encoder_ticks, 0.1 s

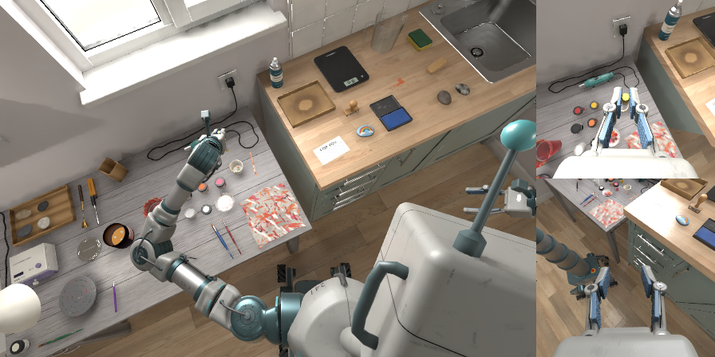R joints -34 75 67 112 -49 90 -49, 337 -401 1118, 26 72 -64, 94 -33 1, 51. L joints 82 63 -54 109 -119 80 40, 598 343 1135, 75 1 -66, -1 -100 -1, 11. Torso joints 329. Base. Camera 90 111 1973, 37 8 -92, -1 -100 -9
1662,2901,2807,3326,1487,3073,1489,51,2981,2759,1434,3283,689,2956,2499,11,329,0,0,2048

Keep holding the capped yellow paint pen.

1661,2902,2804,3321,1487,3075,1484,51,2982,2755,1432,3283,686,2958,2501,1,329,4,57,1981
